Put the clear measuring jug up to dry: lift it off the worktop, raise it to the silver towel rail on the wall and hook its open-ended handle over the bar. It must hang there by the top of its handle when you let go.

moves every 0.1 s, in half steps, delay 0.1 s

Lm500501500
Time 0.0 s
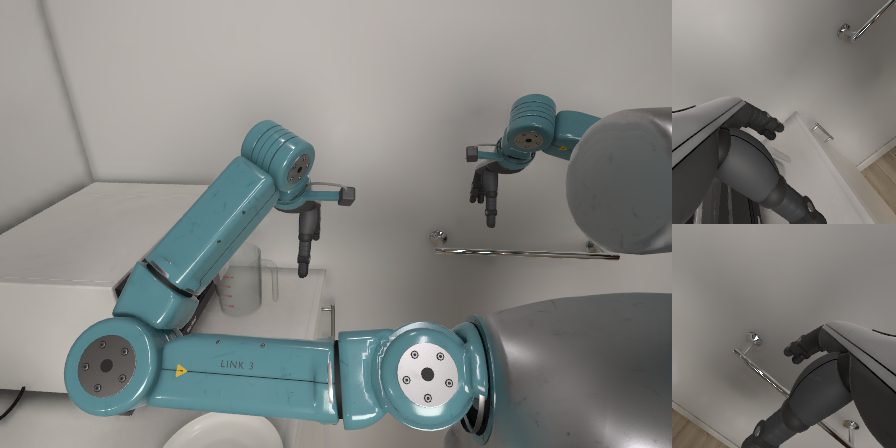C527 R577581432500600500508500600096t515488623i521606624m504606625e642552384 L490582392500600500492500400096t515512623i521394624m504394625e447578328

L495502503t500494501i500506501m500506500
L486508511503500504500t500489501i500511501m500512500
L472516524504500507500t500488501i500512501m500512500
L458524535506500509500t500487500i500512500m500512500
L444532546508500511500t500488500i500511500m500512500
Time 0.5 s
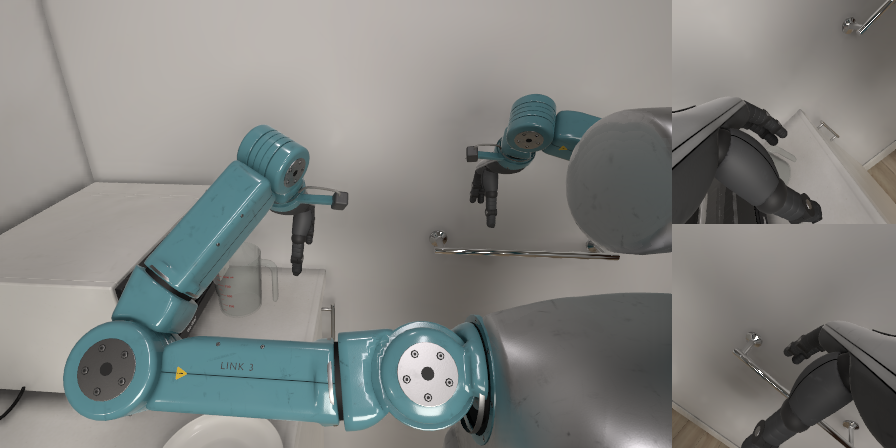C527 R577581432500600500508500600096t515488623i521606624m504606625e642552384 L486584396497600502492502400079t515500624i521407626m504406625e447579327

L433538554509500514500t500488500i500511500m500512500
L428542559509500516500t500487500i500511500m500512500
L428542559511500516500t500496500i500502500m500501500
L428542559511500516500t501485498i500509499m500504499
L428542557511500516500t500499500i500504500m500504500
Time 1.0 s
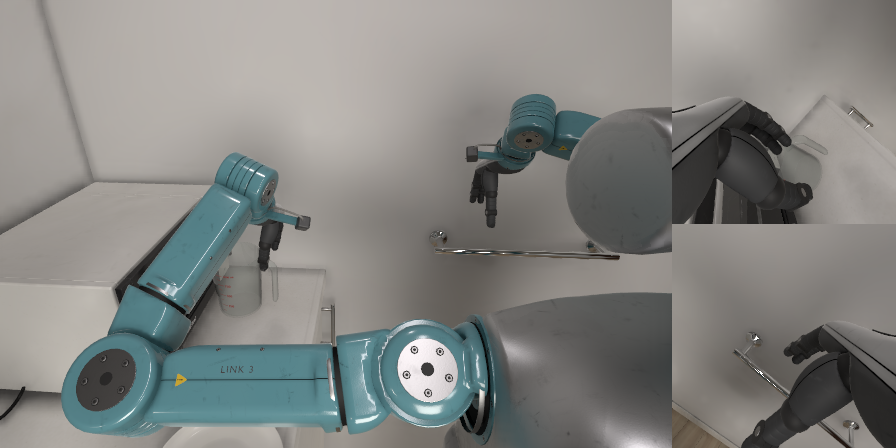C527 R577581432500600500508500600096t515488623i521606624m504606625e642552384 L468594410485598510491509401050t515485624i521420626m504419625e447583324

L428544559511502516500t500499500
L428544559511502516500t500495500i500505500m500502500
L432542557511500516500t500501500i500500499m500501500
L439538551511500514500i500499500
L453530540510500510500
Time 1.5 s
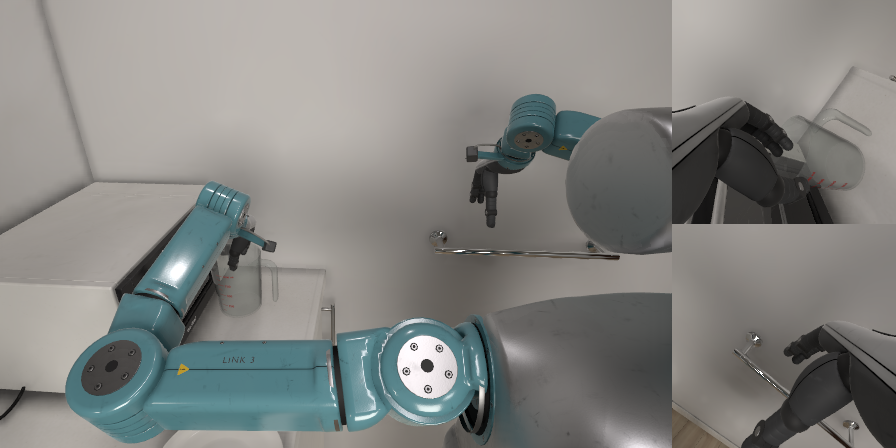C527 R577581432500600500508500600096t515488623i521606624m504606625e642552384 L449605426471594518489516402039t516479624i521427625m504424625e447583325

L469520527507500507500
L484510513
L495502505
hold
hold
L500502500i500501500
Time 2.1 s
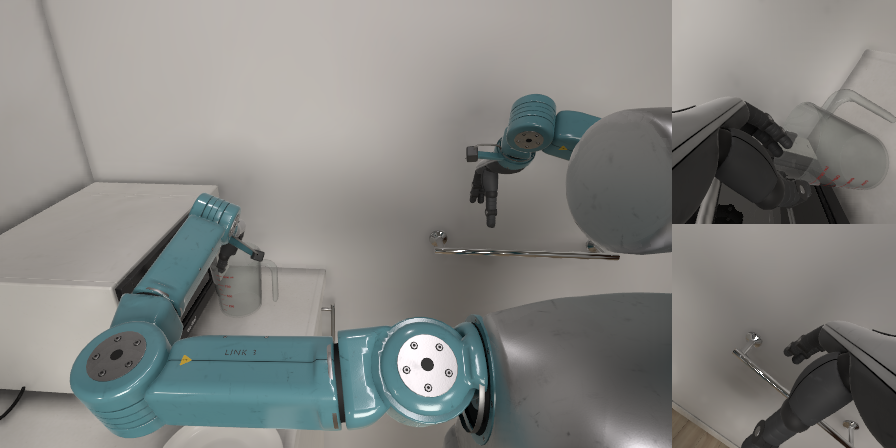C527 R577581432500600500508500600096t515488623i521606624m504606625e642552384 L443609431468592522488519403042t515482624i521425626m504425625e447582327

L500508500t500494500i500505500m500506500
L498516500t500490500i500505500m500510500
L498526500t500494500i500505500m500505500
L496538501t500497500i500506500m500505500
L496544499t500501500i500501500m500501500
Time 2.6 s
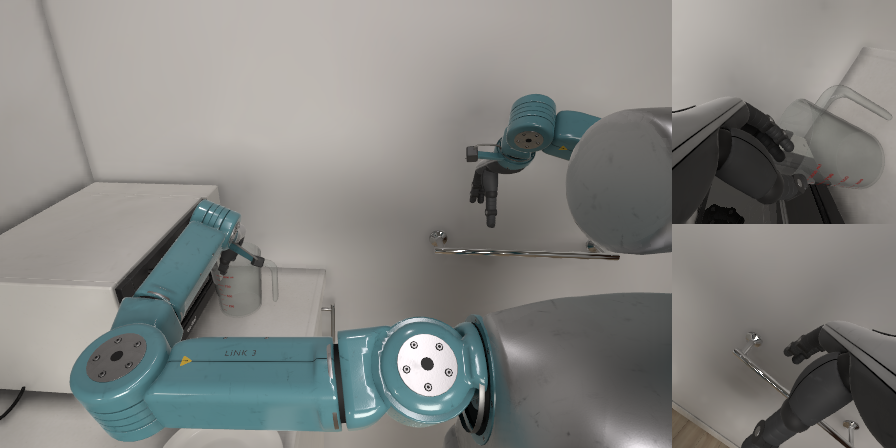C527 R577581432500600500508500600096t515488623i521606624m504606625e642552384 L443613431468592522488519403028t516474624i521430626m504432625e447583326

L496542499t500493499i500505499m500503499
L498532500t500499500i500502500m500501500e502512498
L498522500t500497500i500503500m500501500
L498510500t501490497i500508498m500504499
Lt500499500i500502500m500501500
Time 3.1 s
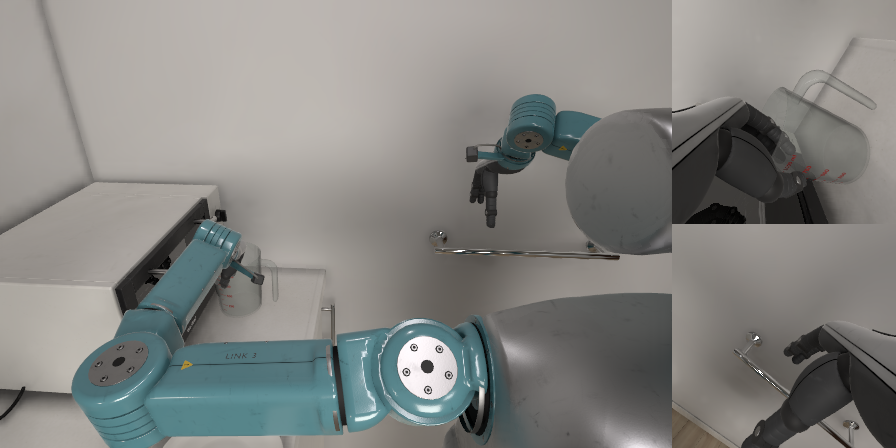C527 R577581432500600500508500600096t515488623i521606624m504606625e642552384 L442621431468592522488519403021t516471624i521435625m504435625e447585325

Lt499502501i500498501m500499501
Lt499504502i500499501m500501501
Lt499498501i500504500m500504500
Lt500495500i500506500m500506500
Lt500494500i500505500m500505500
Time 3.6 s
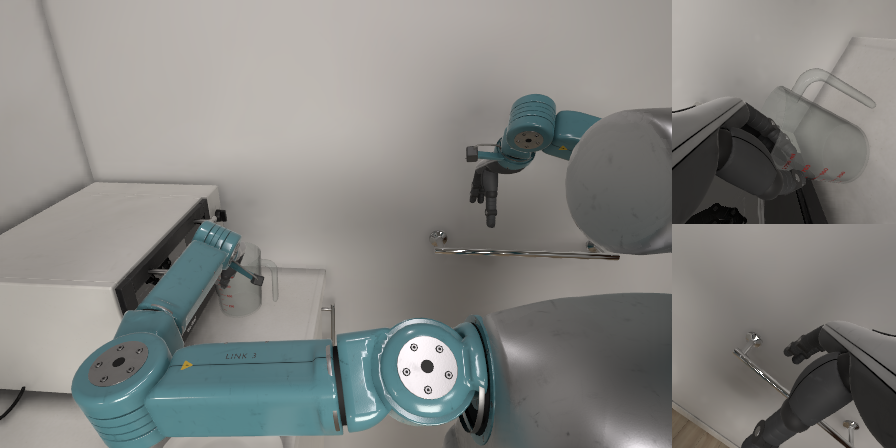C527 R577581432500600500508500600096t515488623i521606624m504606625e642552384 L442621431468592522488519403015t515469625i521439625m504438625e447585325

Lt500495500i500505500m500505500
Lt500496500i500506500m500505500
Lt500495500i500506500m500501500
Lt500495500i500505500
Lt500497500i500502500
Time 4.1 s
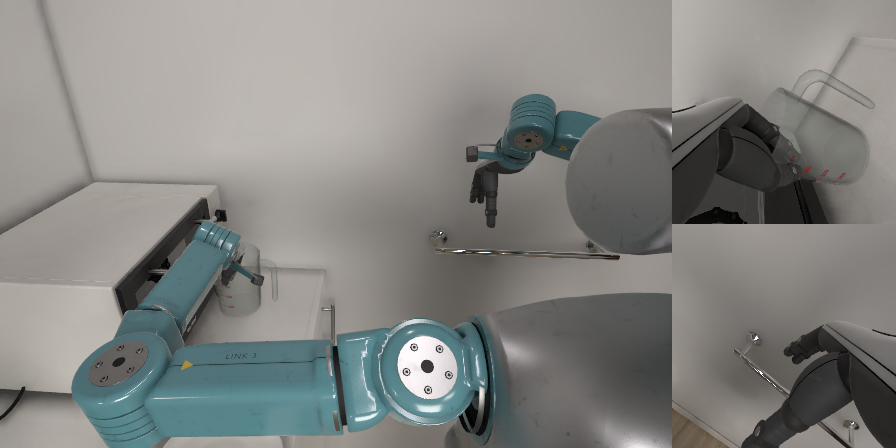C527 R577581432500600500508500600096t515488623i521606624m504606625e642552384 L442621431468592522488519403002t515462625i521446626m504444626e447585325

L500494500t501490496i499510496m500505498
L500484500t502479490i498517492m500509496
L502468500t504470484i498520489m500512494
L502460500t506468484i499516491m500510495
L500464500
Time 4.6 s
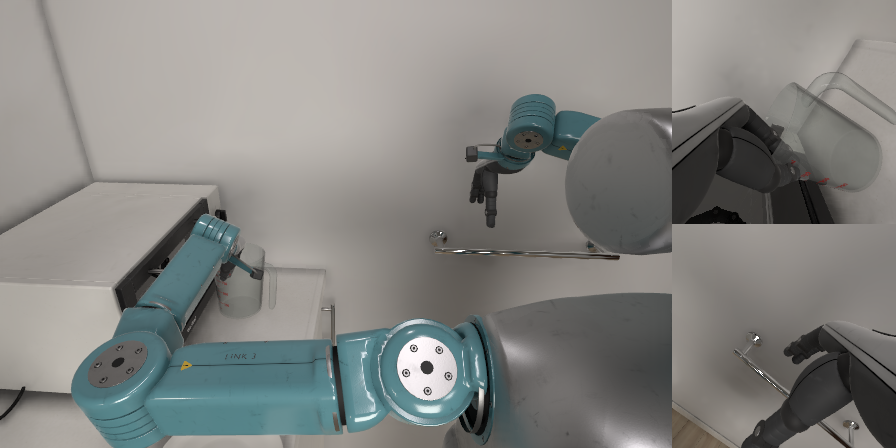C527 R577581432500600500508500600096t515488623i521606624m504606625e642552384 L442617431468592522488519403000t513461624i520450625m503445625e447585325

L500472500t506471486i499518490
hold
hold
hold
L515500501504496501500
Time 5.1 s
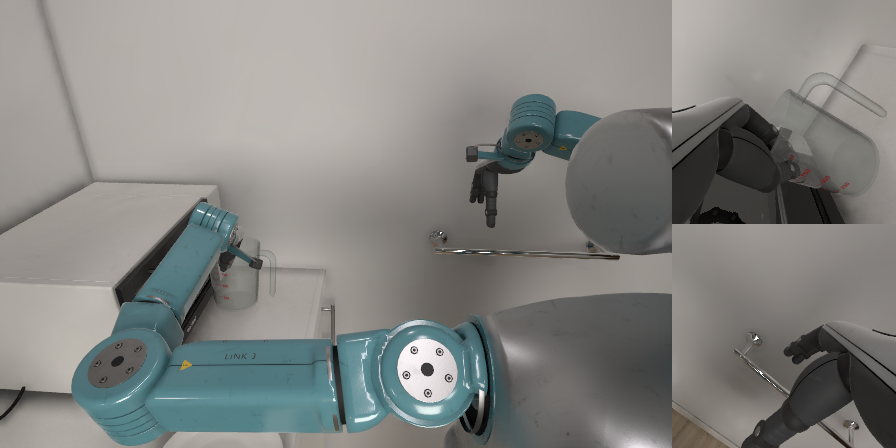C527 R577581432500600500508500600096t515488623i521606624m504606625e642552384 L442613431468592522488519403000t514460623i520448625m503445625e447584326

L533504501506490501500
L559510500508480498500
L582512502512472498500
L596514503516468499500
L599516504516468501500
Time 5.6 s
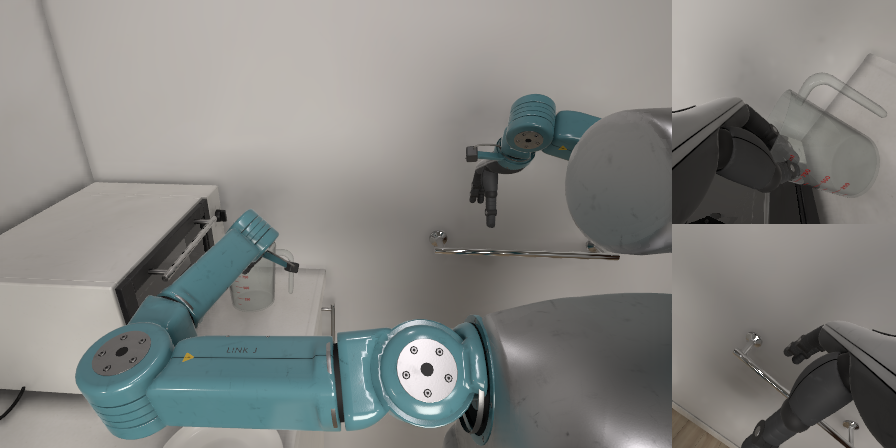C527 R577581432500600500508500600096t515488623i521606624m504606625e642552384 L456615431464591523503526403000t514460623i520448625m503445625e447584328

L593518504516472501500
L578518504514476499500
L552518504510484498500
L527520503504492499500
L508516500
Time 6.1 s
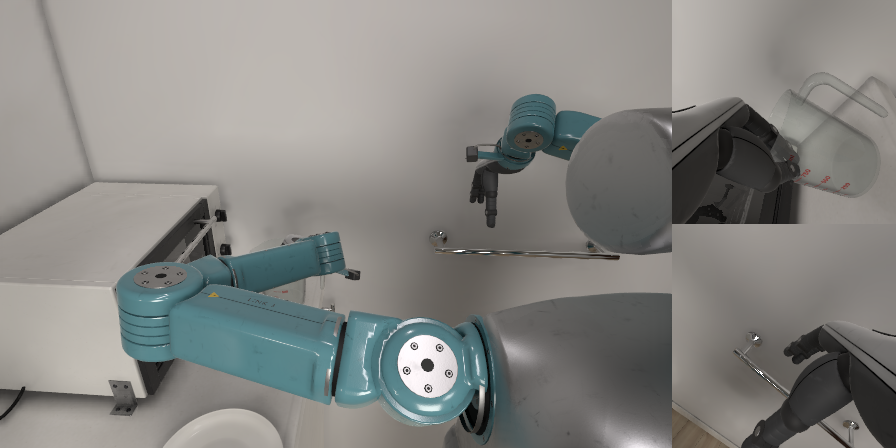C527 R577581432500600500508500600096t515488623i521606624m504606625e642552384 L475620432459588525522536410000t514460623i520448625m503445625e450573344

L502512500t504479491i500515493m501508496
Lt501493498i500505498m501503499
Lt500501500i498499500m500499500
Li496498500
Lt500501500i499498500m499498500
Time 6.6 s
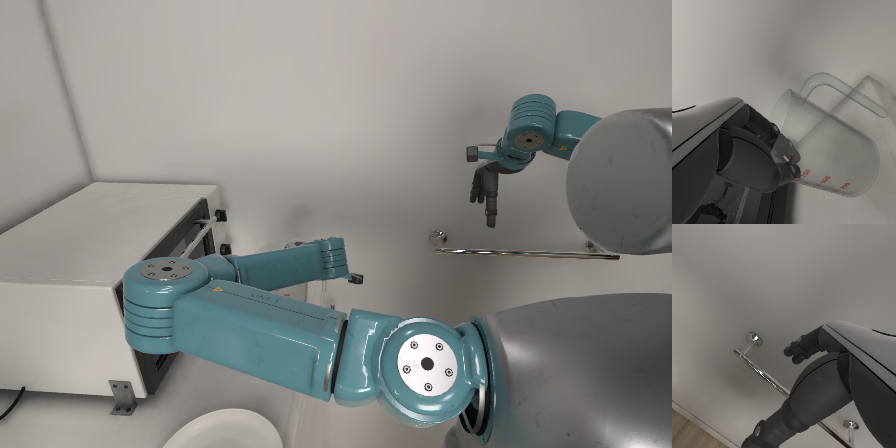C527 R577581432500600500508500600096t515488623i521606624m504606625e642552384 L475622432459588525523536410001t514461624i521447626m503444625e450572346

Lt500502500i499498500m500498500
Lt501506500i499493500m500495500
Lt501508500i500490499m501492499
Li501493500m501495500
Lm501498500
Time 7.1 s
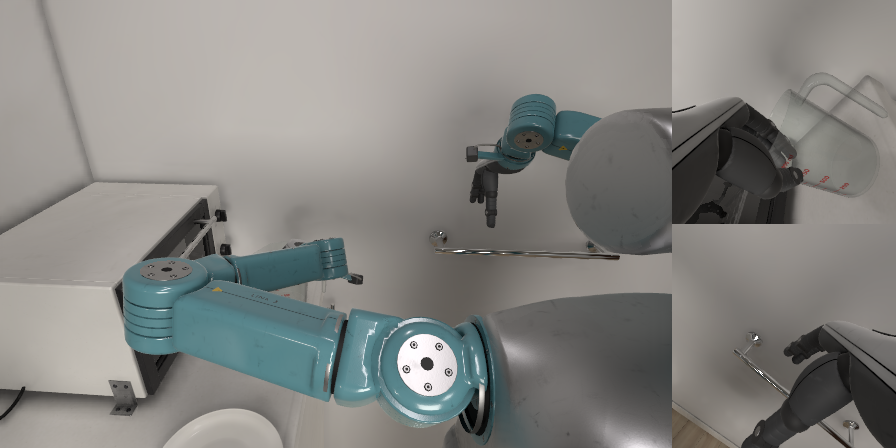C527 R577581432500600500508500600096t515488623i521606624m504606625e642552384 L475622432459588525523536410015t515468624i520438625m503437625e450572346

R500498500
R504488501500502502500 Lm500501500
R509476504503506505500
R518454511506510511500 Lt500500501
R526432515507514515500 L500498500t500503501i500497500m500497500
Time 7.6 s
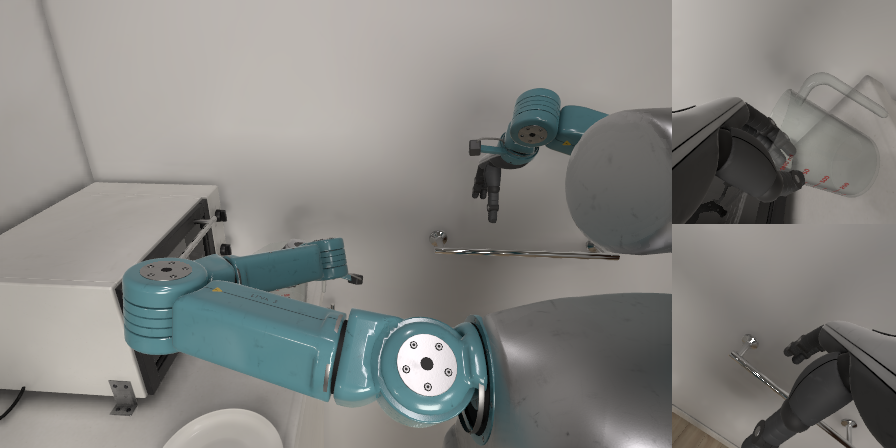C527 R578577432497600502511499599096t515488623i521606624m504606625e643551384 L475622432459588525523536410019t515470624i521436626m504436625e450573346

R532414518508516519500 L500492500t500509500i500491500m500491500
R535406520511518522500 L500482500t500511500i500489500m500489500
R537402519513520524500 L500466500
R537402521511520522500 L500454500500502498500
R537402519511520522500 L496454499497508496500
